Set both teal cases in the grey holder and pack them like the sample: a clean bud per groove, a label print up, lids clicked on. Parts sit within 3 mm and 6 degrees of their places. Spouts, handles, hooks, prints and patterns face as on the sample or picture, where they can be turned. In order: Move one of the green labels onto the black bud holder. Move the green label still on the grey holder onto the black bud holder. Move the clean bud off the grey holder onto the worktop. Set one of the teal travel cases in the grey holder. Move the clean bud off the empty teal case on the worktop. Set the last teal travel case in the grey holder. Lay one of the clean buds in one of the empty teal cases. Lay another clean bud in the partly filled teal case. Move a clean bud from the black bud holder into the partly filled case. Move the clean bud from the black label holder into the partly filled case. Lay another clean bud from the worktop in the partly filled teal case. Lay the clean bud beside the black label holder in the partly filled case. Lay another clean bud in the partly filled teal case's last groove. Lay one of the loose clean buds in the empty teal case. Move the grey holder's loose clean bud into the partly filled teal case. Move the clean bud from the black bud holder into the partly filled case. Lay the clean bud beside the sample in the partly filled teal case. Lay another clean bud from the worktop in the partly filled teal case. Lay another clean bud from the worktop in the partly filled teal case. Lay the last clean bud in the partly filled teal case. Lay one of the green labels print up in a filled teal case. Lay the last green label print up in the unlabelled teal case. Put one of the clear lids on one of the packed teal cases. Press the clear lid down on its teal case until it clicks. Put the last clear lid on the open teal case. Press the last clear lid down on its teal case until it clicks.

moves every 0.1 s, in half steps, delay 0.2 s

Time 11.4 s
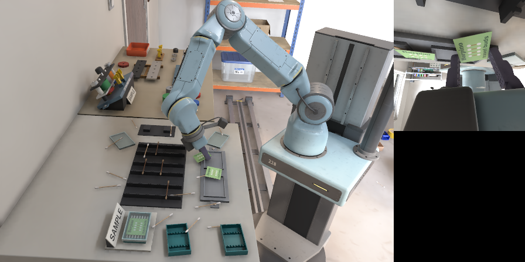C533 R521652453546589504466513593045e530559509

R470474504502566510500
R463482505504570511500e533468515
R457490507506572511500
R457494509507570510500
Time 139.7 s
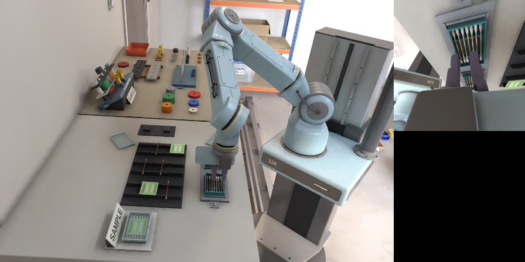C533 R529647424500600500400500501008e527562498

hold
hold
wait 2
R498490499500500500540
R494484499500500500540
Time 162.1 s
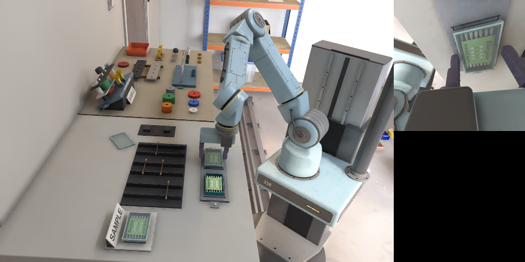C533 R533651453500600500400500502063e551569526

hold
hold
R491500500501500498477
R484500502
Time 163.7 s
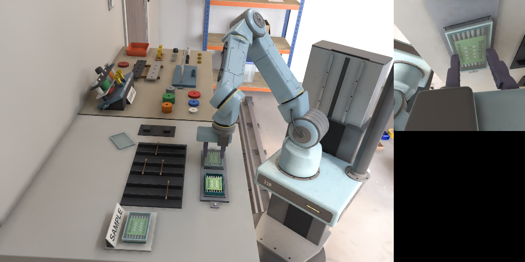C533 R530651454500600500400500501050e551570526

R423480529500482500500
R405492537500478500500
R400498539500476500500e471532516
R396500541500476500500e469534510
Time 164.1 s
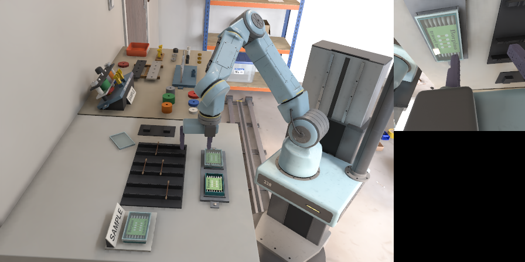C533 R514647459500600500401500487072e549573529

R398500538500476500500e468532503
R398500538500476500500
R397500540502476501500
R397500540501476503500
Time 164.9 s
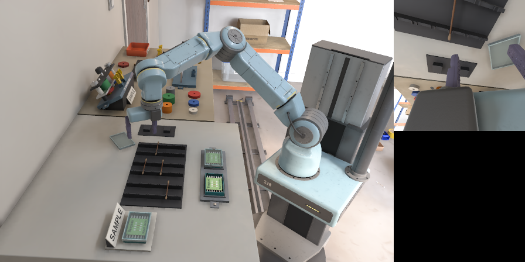C533 R469647477501600500412501453072e533588527

R440534522501484503500
R466546511501488503500
R488542503
R497528501500498500500
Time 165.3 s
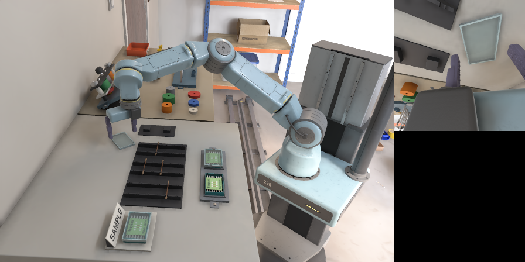C533 R456654482500600500418500442072e526596523

R501514498
R501504498
hold
hold
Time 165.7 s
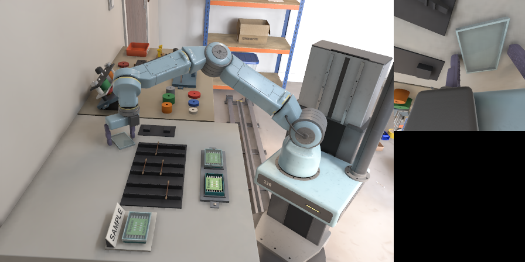C533 R455658482500600500419500441072e525598524

R500502500
hold
R499502502
hold
hold
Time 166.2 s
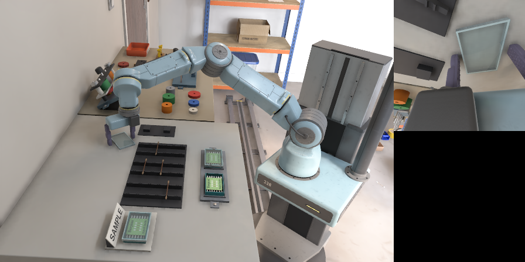C533 R455658483500600500419500441072e525598524

hold
R501500498500500500482
hold
R500500500
hold
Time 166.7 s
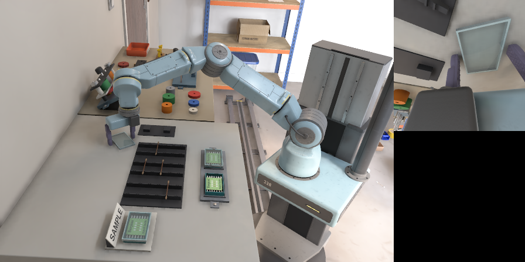C533 R455658483500600500419500441061e525598524

hold
hold
R500494500500500500497
R500482500500502500500
R510466493500506500500
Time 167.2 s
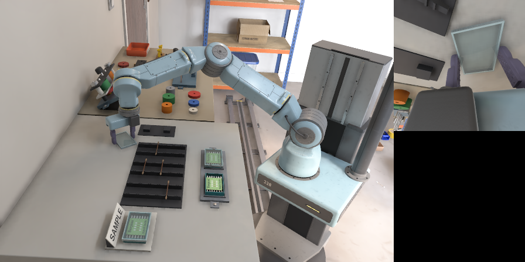C533 R455658483500600500419500441056e525598524

R524454480500510500500
R544454465500514500500
R566466450500516500500
R579480441500518500500
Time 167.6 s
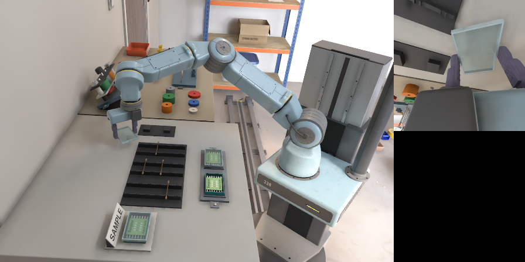C533 R461649478500600500415500447056e529592523

R584490434500520500500
R585496433500520500500
R587500433500520500500e516480494
R587500433500520500500
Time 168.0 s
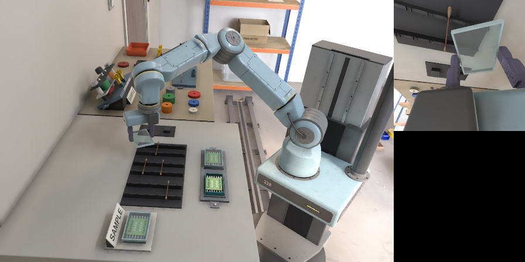C533 R478646464500600500408500460056e535584523

R584500434498520499500
R584500434498520499500
R587500433501520498500
R587500433501520498500
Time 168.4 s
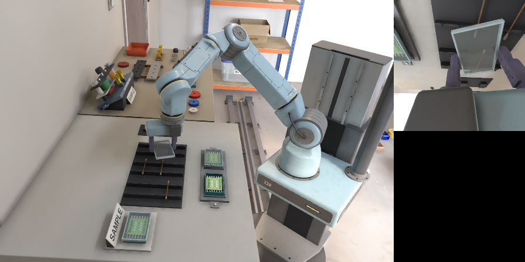C533 R497646450499600500403499474056e537579519

R585500433500520500500
R581500435500520500500
R578500438500518500500
R570500446498516499500e499492462
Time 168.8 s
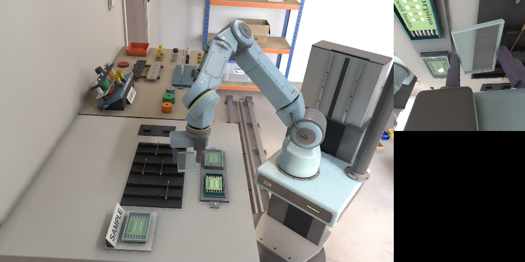C533 R516646435500600501401500489056e539575510

R559500456498514499500e497496468
R543500467500510500500
R529500478500506500500
R516500488
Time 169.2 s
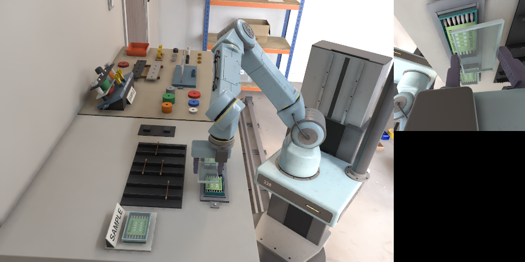C533 R529646425500600501400500500056e539573503

R507500494
hold
hold
hold
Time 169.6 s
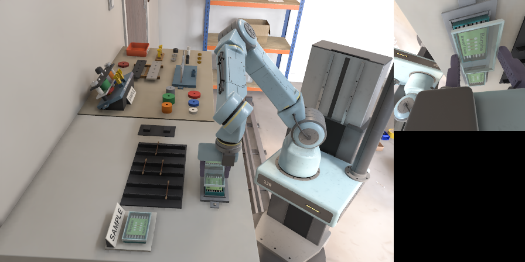C533 R531646423500600500400500501056e539573501

R502512501
R504522502
R503526503
R501522503498502499500
R502518501
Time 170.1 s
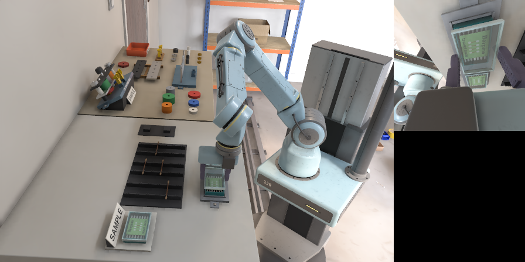C533 R531650424500600500400500501056e538574501

R500512500500500500500
R500508500
R500508500
hold
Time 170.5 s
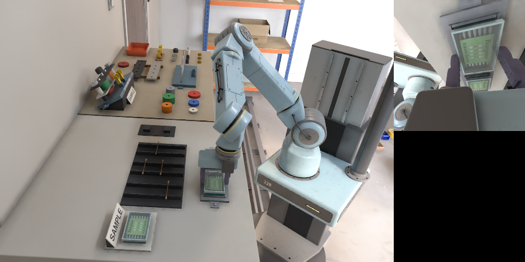C533 R532653424500600500400500501056e537575501

hold
hold
R500502500500500500507
hold
hold
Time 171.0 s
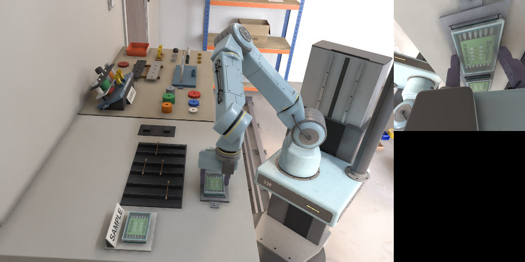C533 R532653424500600500400500501057e536576501

hold
R500498500
R500494500
R502488501
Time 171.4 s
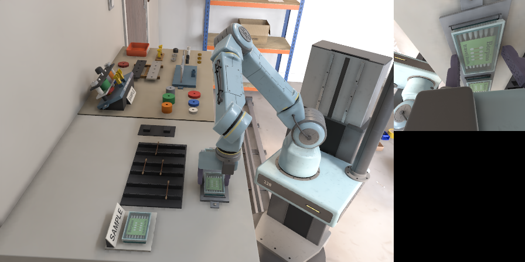C533 R532653424500600500400500501063e536576501

R500486500
R498488499
R498494499
R500498500
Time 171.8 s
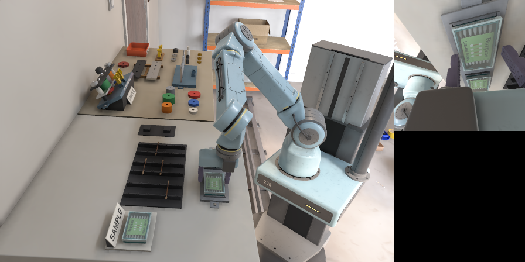C533 R532651424500600500400500501063e538574501

hold
hold
R492500499500500500477
R483500499
R487502499
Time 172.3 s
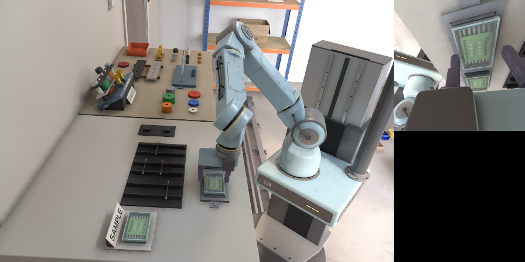C533 R531651424500600500400500501062e538574501

R496504498
R500508500
R500512500
R500514500
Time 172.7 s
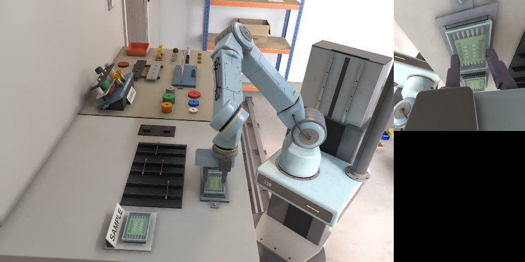C533 R529652424500600500400500501040e537575501

R500518500
R500518500
hold
hold
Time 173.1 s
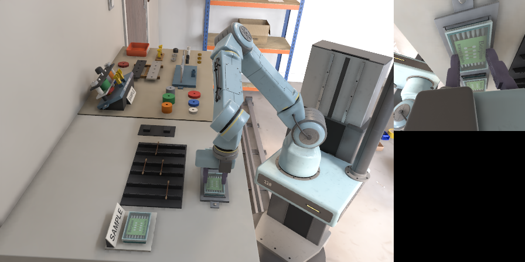C533 R530652424499600500400499501040e537575501

R500498500
R500484500
R500482500
hold
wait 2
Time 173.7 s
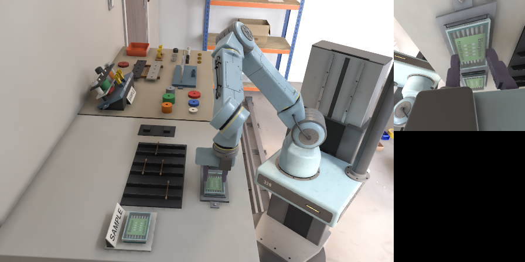C533 R529650424500600500400500501040e538574501

R502470501500500500532
R502442501
R502426501
R500426500
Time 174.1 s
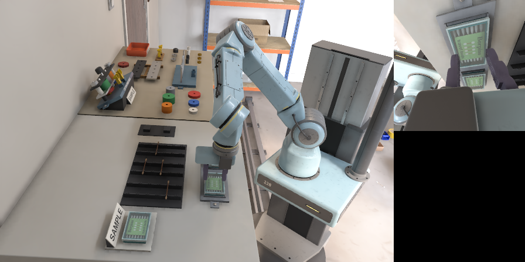C533 R530645424500600500400500501045e541571502

R500430500e525480502
R501440498
R498458499
R500474500
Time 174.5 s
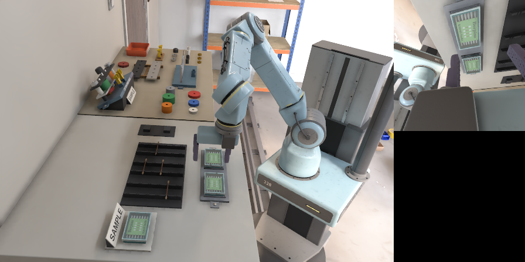C533 R530629424500600500400500501072e547566503

R500488500
hold
hold
hold
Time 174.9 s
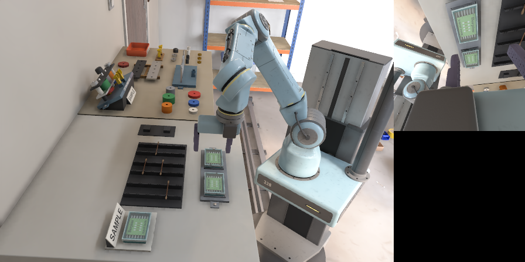C533 R530624424500600500400500501072e549565502

hold
hold
hold
hold
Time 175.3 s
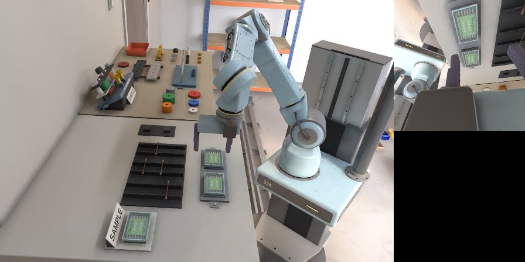C533 R530624424500600500400500501072e548565502

hold
hold
hold
hold
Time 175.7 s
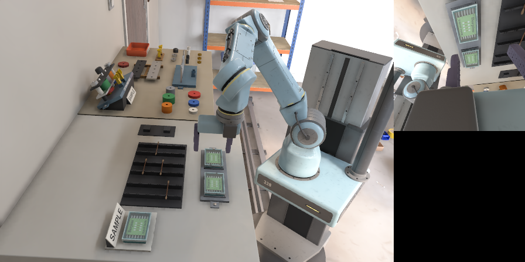C533 R530624424500600500400500501072e548565502

done
